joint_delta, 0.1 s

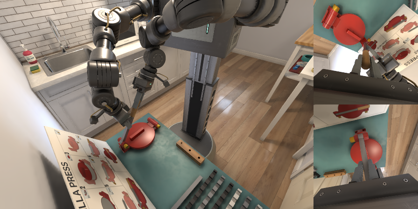R joints 90 -5 -118 50 -74 30 -25, 567 -55 142, -24 4 -97, -15 -99 0, 16. L joints 103 -12 -116 108 -72 -30 142, 502 -44 218, 58 -9 -81, 77 38 51, 22. Torso joints 883. Base. Camera 796 328 627, -56 -49 -67, -61 79 -7

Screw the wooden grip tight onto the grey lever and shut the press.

R501499500500500500500485 L519492474501535510200478 B500500500
